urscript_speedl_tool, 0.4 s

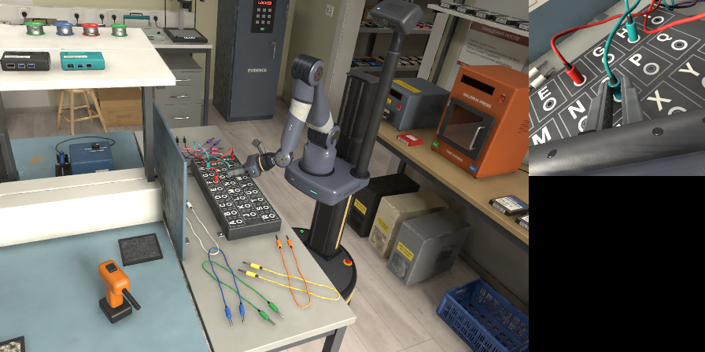R -35 850 1402, -88 46 10, 11 0 99, 12. Base. Camera 924, 6 52 85, 99 -12 0

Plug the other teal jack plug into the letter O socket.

speedl(in_tool([0.000, 0.001, -0.001, 0.00, 0.01, 0.00]), a=5)
rq_move(194)
set_base([0.000, 0.000, 0.000])
